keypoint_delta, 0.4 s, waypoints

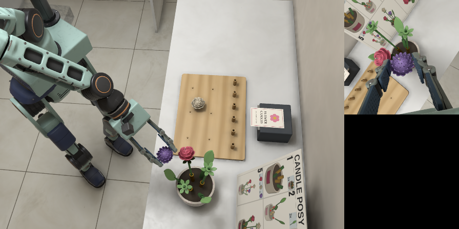R -93 940 391, 56 73 -38, -72 21 -66, 48. Camera 1162, -6 87 48, 100 7 0

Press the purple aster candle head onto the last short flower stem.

R522486469483500465484500497
